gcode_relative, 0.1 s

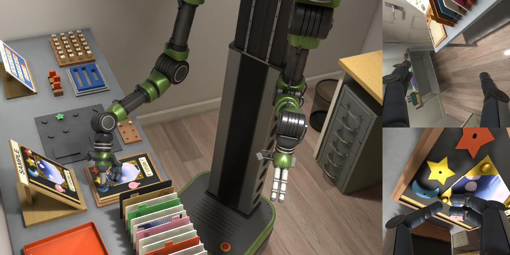R 545 -180 15, -8 30 -95, -95 -31 -1, 10, tips 0 -14 129, 12 14 131, -12 12 129. L 404 374 240, 69 32 -65, -59 -28 -76, 126, tips 0 75 145, 12 -74 147, -12 -74 147. Base. Camera 1414 688 1434, -62 -40 -68, -60 80 8

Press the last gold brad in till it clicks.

T1 G91 G1 X0.1 Y-0.4 Z1.9 A-2.0 B-0.4 C0.0 S11.5
T1 M100 (middle) 0.0 0.9 0.6
